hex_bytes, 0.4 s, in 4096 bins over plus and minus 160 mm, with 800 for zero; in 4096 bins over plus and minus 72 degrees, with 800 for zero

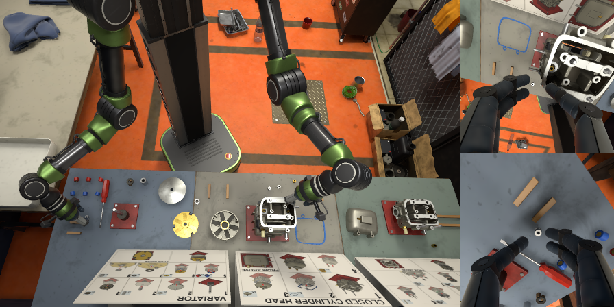R -520 1030 190, 0 100 0, -74 0 67, 25, tips 0 -22 145, 12 20 147, -12 20 147. L 261 830 206, 1 100 0, -99 1 -16, 23, tips 0 21 146, 12 -19 146, -12 -19 146. Base. Camera 1080, 4 91 41, 100 -4 0

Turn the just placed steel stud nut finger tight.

800800800800800800CAC8008008008008008008008008008048BD7FB800800800D208008008008008008008008008007FD7FD7FF
